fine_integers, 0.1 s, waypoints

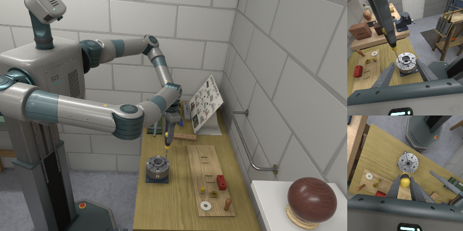R 524 202 257, 0 0 -100, -69 72 0, 31. L 468 277 198, 17 -77 -61, -98 -22 0, 75. Camera 843 -751 1043, -25 80 -54, 93 35 8
52411,20170,25700,-11748,29136,-4,3090,46750,27722,19751,18886,-15078,9230,7473

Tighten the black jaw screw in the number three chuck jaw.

52395,20122,25183,-15878,27075,-119,2120,46791,27716,19731,18850,-15126,9268,7473
